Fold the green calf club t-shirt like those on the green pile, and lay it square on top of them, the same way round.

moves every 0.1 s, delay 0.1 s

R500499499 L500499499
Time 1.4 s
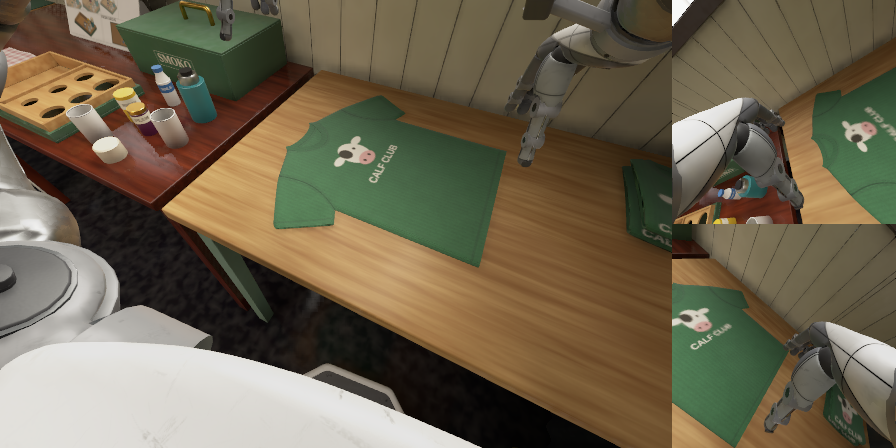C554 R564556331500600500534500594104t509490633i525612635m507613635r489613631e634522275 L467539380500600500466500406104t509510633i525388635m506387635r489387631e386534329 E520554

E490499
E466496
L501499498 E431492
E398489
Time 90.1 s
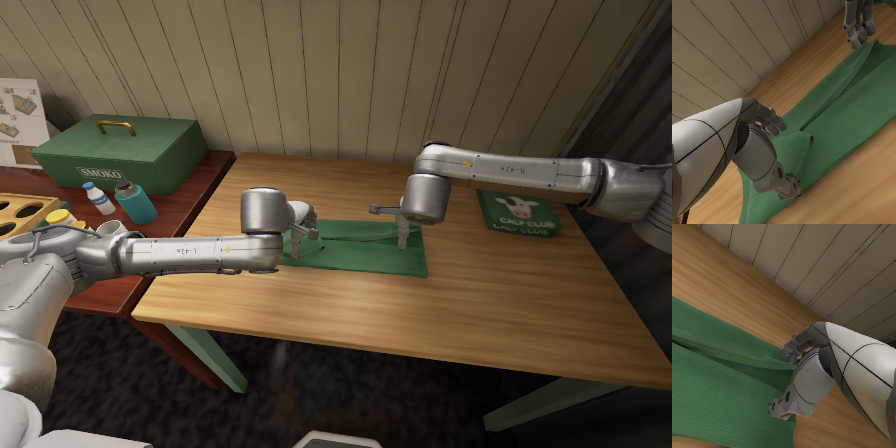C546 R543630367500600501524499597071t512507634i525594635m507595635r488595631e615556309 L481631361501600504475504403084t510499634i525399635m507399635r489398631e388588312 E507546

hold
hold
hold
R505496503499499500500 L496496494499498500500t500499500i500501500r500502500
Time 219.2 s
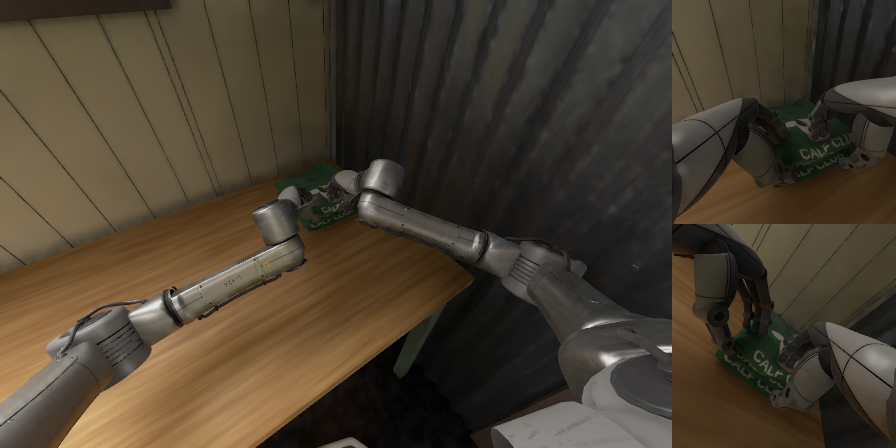C545 R504629400491597523446476580046t513519634i525582635m506582636r489583632e595604320 L485627392545580540543521412046t514480634i525418635m507418635r489417631e409610289 E486545

R498482496502505498500m500501500 L490482492498507504500
R498482495502505498500 L488481492497508505500e478477506
R497482495501505498500 L487482491497509505500i500499500m500499500e477474506
R497483495501505498500 L486482490496510506500
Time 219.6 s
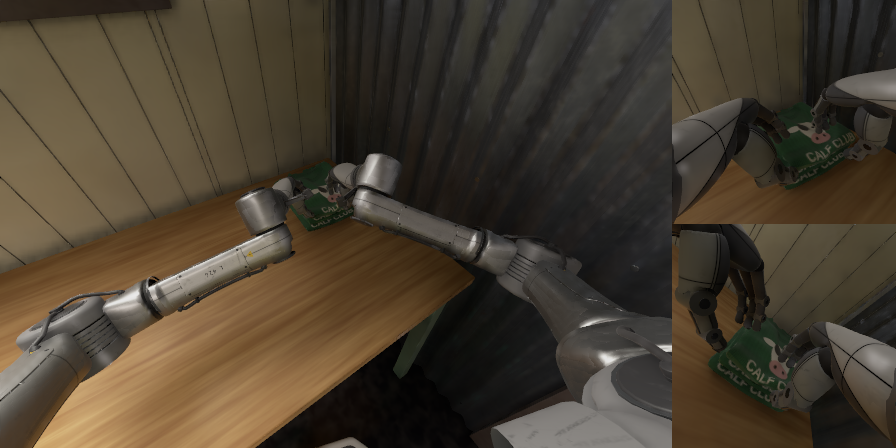C545 R503622399495596527451474583047t513519634i525582635m506583636r489583632e593603322 L481620389544583535533521408047t513481634i525418635m507418635r489417631e401603291 E486545

R497483495501504498500i500501500r500501500 L485483490496510507500
R498483495501504498500 L484483490496511508500
R498483495500505498500 L483484489495512509500
R498484495500505499500 L482484488495513509500
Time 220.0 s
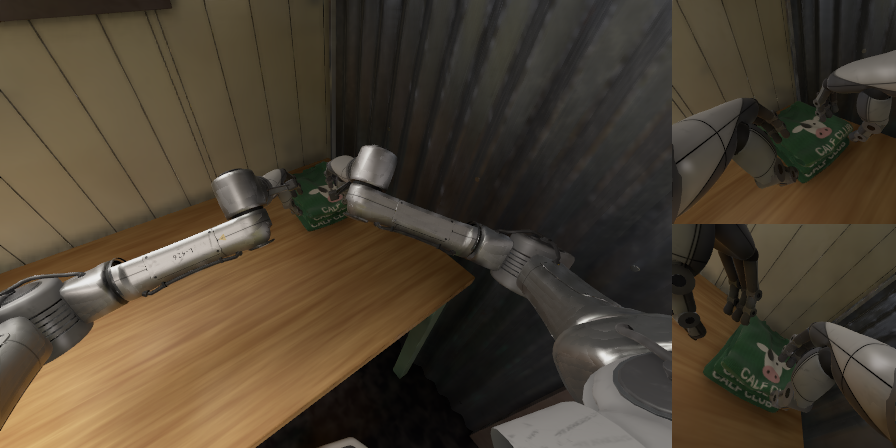C545 R503616397499596528456474586047t513519634i525583635m506583636r489583632e590602324 L475614385540589524518519403048t513481634i525417635m507417635r489417631e392592292 E486545

R498484494500504499500 L482485488495513510500
R499486495500504499500e494492508 L483487488496513510500
R499488495500503499500 L485489489497512510500
R500490496500503499500 L486491490497511508500e488472500
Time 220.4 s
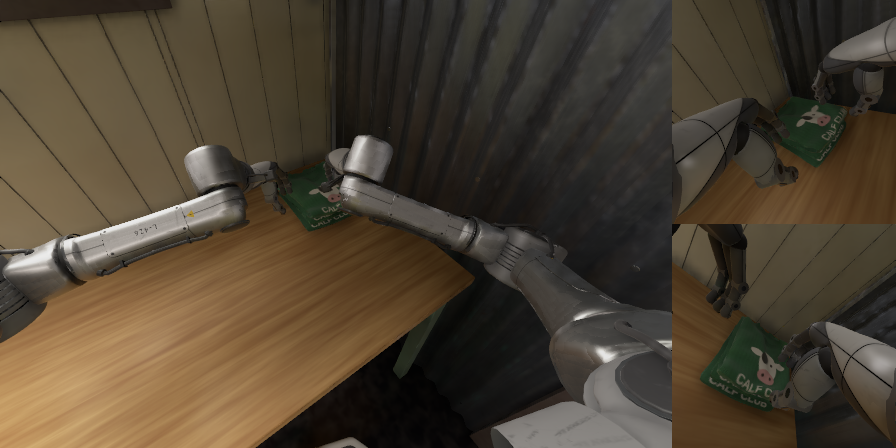C545 R502609395502596528462475589047t513519634i525583635m506583636r489583632e588599327 L467608379529595511495513401048t513481634i525417635m507417635r489417631e382576292 E486545

R500491496499502499500 L489493491497509507500
R500493497499502499500 L491495493498507506500
R499495497 L493496495499505505500
hold
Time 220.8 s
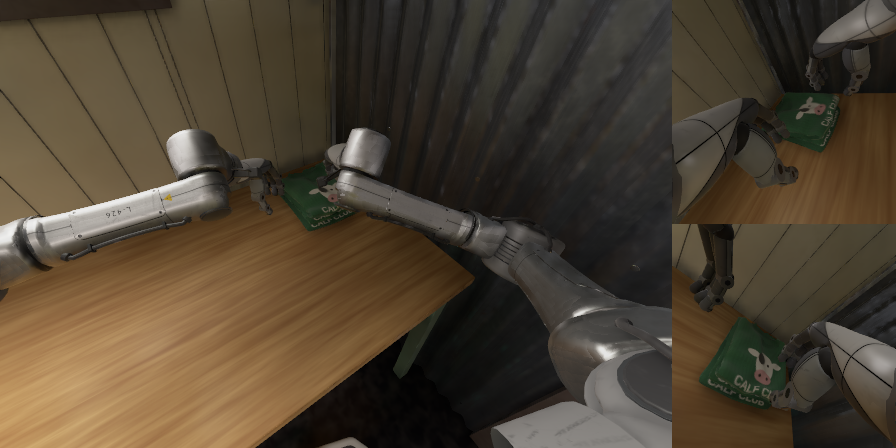C545 R502606394504596527464476590047t513519634i525583635m506583636r489583632e586598328 L463606377521598506483509402048t513481634i525417635m507417635r489417631e379569291 E486545

L499498498500501501500
hold
L500499499
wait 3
L501500499
hold
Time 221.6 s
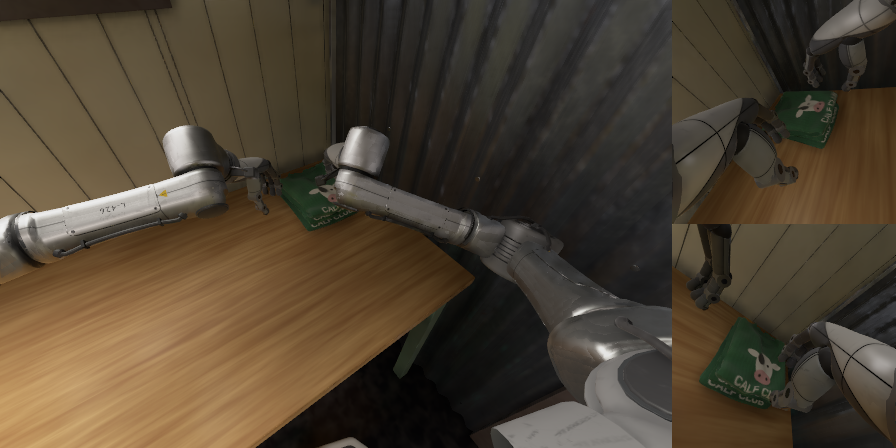C545 R502606394504596527464476590047t513519634i525583635m506583636r489583632e586597329 L461606376519598505481509402048t513481634i525417635m507417635r489417631e378568291 E486545

hold
hold
R500499502t500499500m500501500 L500499502r500499500
R500499505499500500500t500498500i500501500r500501500 L501499505
R500499508499499500500m500501500 L502499509
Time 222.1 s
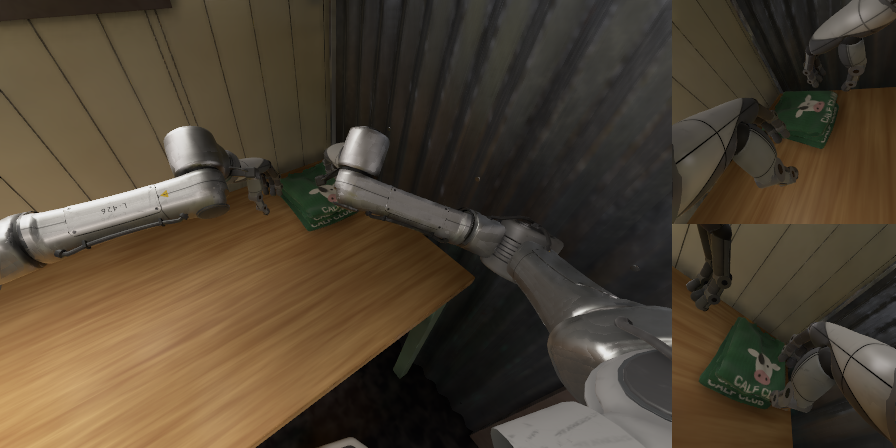C545 R502606394504596527464476590048t513519634i525583635m506583636r489583632e586597329 L462606376519598505481509402048t513481634i525417635m507417635r489417631e379568292 E486545

R500499511499499501500i500501500r500501500 L504499512500500501500t500501500
R500499514498499501500t500498500i500502500m500502500r500502500 L504500515500500502500
R499500516497498501500t500499500 L504500518i500499500m500499500r500499500
R499501519497497501500t499497500i500503500m500503500r500504500 L505501521500500502500
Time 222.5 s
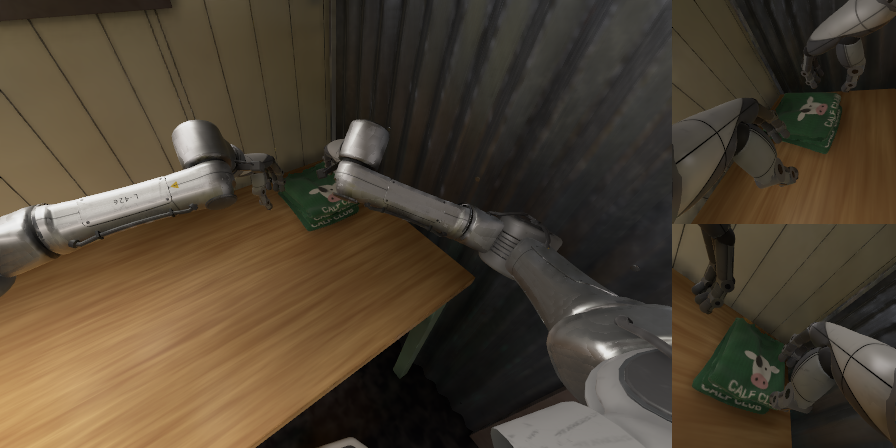C545 R502606399503597525463478590051t513517634i525584635m506584636r489585632e585596330 L463606382518598504481508402048t513481634i525417635m507417635r489416631e382567295 E486545

R498501522497497501500t500499500i500501500m500501500r500501500 L505501524500500502500t500501500
R499502523497498501500t499496500i500504500m500504500r500504500 L506502524500500502500
R498502523497498501500t500499500i500501500m500501500r500501500 L505502525500499502500t500501500i500499500m500499500r500499500
R498503522497497500500t499496500i500504500m500504500r500504500 L505503524501499502500t500501500
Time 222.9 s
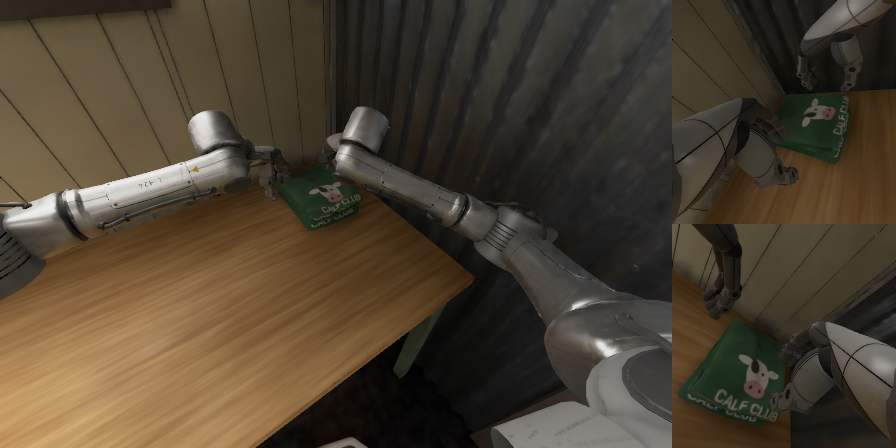C545 R501607408502598520460483590056t513515634i525587635m506587636r489588632e582593332 L465607391515599503480506402050t513482634i525416635m507416635r489415631e389566300 E486545

R498503522497497500500t500499500i500501500m500501500r500501500 L505503523501500502500t500501500i500499500r500499500e523495515
R498504522498497501500t499496500i500504500m500504500r500504500 L505504522501500502500
R498504522498497501500t500499500i500501500m500501500r500501500 L504504522500500502500t500501500i500499500m500499500r500499500
R497504521497497501500t499496500i500504500m500504500r500504500 L505505521500500502500t500501500
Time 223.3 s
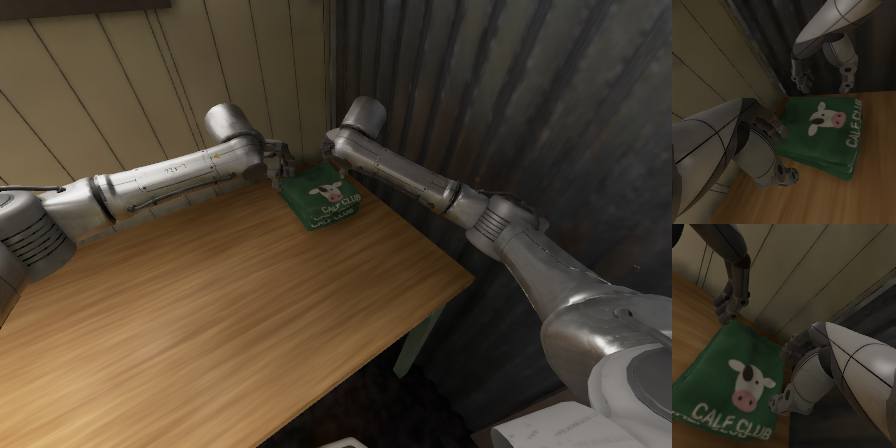C545 R500609417501599515456487589062t512512634i525590635m506590636r489591632e578589335 L467609401512599503480506402052t513483634i525415635m507415635r488415631e398564306 E486545

R497505521497497501500t500499500i500501500m500501500r500501500 L505505521501499502500t500501500i500499500r500499500
R497507521497497500500t499495500i500504500m500504500r500504500 L505507521501499503500t500501500i500499500m500499500r500499500
R497510520497497500500t500498500i500502500m500502500r500501500 L504509521t500502500i500498500r500499500
R496512520497497500500t499495500i500505500m500505500r500505500 L504512520501501502500m500499500r500499500
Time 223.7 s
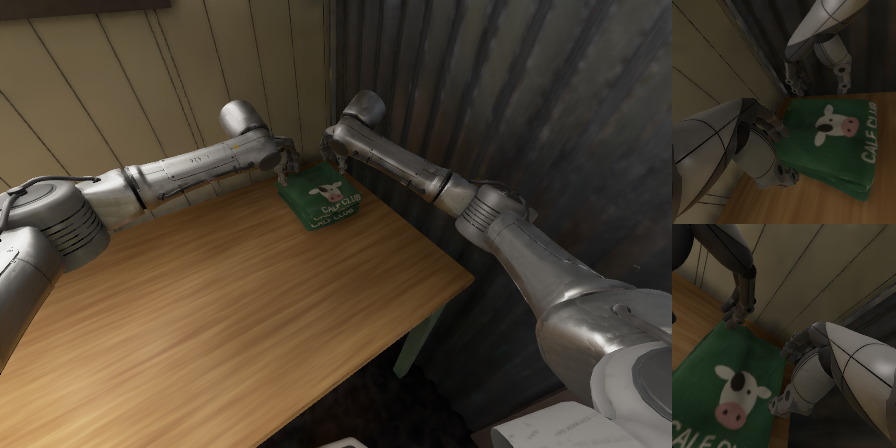C545 R499612426499600510452491587068t512509634i525593635m507593636r489594632e572585338 L469612411509600502481504402054t513484634i525414635m507414635r488414631e408563310 E486545

R497514519497497500500t500498500i500502500m500502500r500502500 L504514518501501502500m500499500r500499500
R497514517498497500500t499495500i500505500m500505500r500505500 L504514516501500502500t500501500m500499500r500499500
R497512515498498500500t500498500i500502500m500502500r500502500 L503513514501500502500t500501500i500499500m500499500r500498500
R497511512498498500500t499495500i500505500m500505500r500505500 L502511511r500499500
